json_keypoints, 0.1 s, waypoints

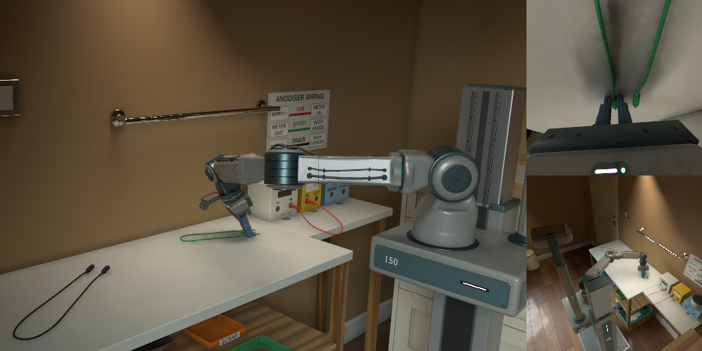R 98 -600 775, -38 19 -90, -45 -89 0, 11. Base. Camera 1317 568 1341, -72 -66 -22, -68 73 3
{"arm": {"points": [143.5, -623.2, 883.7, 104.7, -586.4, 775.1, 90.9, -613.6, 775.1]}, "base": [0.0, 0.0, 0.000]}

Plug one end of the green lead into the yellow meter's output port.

{"arm": {"points": [147.3, -601.9, 934.2, 98.5, -580.8, 826.1, 93.8, -600.3, 826.3]}, "base": [-0.2, 0.0, 0.000]}
